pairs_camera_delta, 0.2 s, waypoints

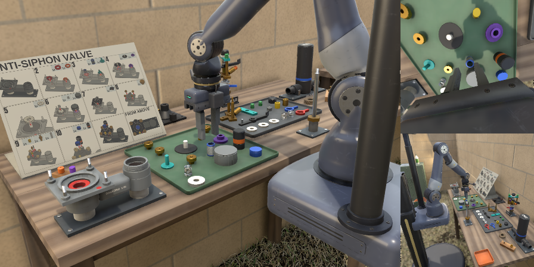R 21 -3 1001, 4 93 37, 79 -26 56, 34. Base. Camera 443, -4 -93 -37

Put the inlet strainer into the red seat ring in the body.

position x=+4 y=+0 z=+5 rotation rx=+0.3 ry=+0.0 rz=-0.2 | base forward=+0 left=+0 turn_left=+0.0
